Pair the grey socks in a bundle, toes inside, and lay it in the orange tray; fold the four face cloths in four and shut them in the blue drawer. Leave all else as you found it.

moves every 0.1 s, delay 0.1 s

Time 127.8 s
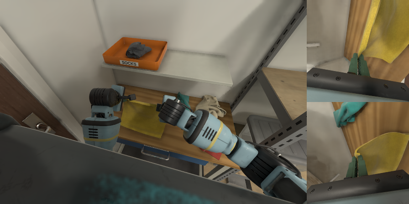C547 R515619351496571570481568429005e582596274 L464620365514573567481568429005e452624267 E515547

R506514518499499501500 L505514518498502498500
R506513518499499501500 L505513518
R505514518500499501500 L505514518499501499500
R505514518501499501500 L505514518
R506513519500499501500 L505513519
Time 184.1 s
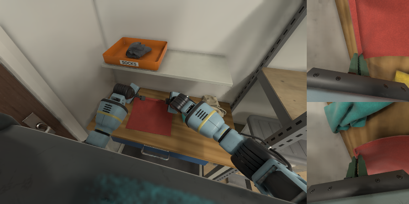C547 R524640379487571570481567428005e575593278 L473640394517575564446562443004e441616287 E515547

R500491493497499501500 L498491491498498502500
R499489489496500501500 L497490487497497503500
R499489487496500500500 L497490485496497503500
R498492486495499500500 L497493483495496504500
R498497485494499501500 L497497481495496504500
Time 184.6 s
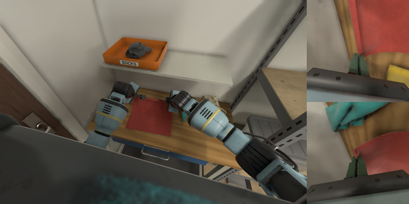C547 R523635374485575565481562424005e580592278 L472635387511578561446556438004e442617285 E515547

R498500484494499501500 L496499480495497504500
R497502482494499500500 L495501479494497504500
R497501482494499500500 L495501479494496504500
R497502482493499501500e507499499 L495502479494496504500
R497502483493499501500 L496503479494497503500
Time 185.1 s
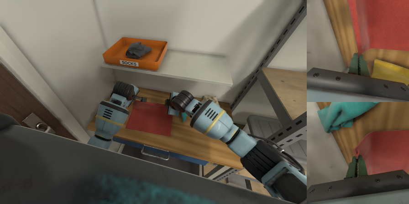C547 R522635365483581556482554418005e583593276 L470635376502585553447546429003e443619281 E515547

R497504483494499501500 L496504480494498503500
R497506483494499501500 L496506481494498503500
R497509484494499501500 L496509481494498503500e497503493
R497511484494499501500 L496511481495498503500e496503492
R497513484494498501500 L495513482495498503500
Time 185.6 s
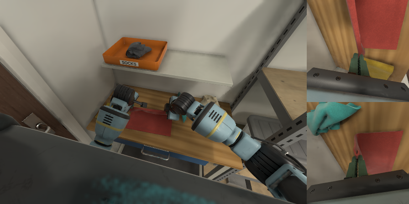C547 R520638355480586546483544412005e585595274 L468638365495590544447535422003e442621277 E515547

R497513485494498501500 L496514482494498503500
R497514485494499501500 L497514483494498503500
R498514486494499500500 L497513484495498503500
R498514487494499501500 L496514485495498503500
R497514487495500501500 L496515485495498503500
